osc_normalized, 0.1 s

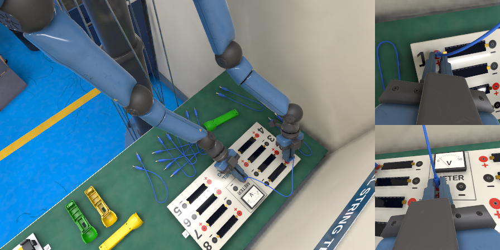R 579 112 55, 85 22 -48, 26 -97 0, 12. L 628 325 58, 48 -13 -87, -23 -97 2, 12. Base. Camera 629 -198 1011, -35 25 -90, 59 81 -1

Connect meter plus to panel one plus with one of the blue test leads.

[0.000, 0.000, 0.000, 0.000, 0.000, 0.000, 0.42, 0.000, 0.000, 0.000, 0.000, 0.000, 0.000, 1.00, 0.000, 0.000, 0.000]
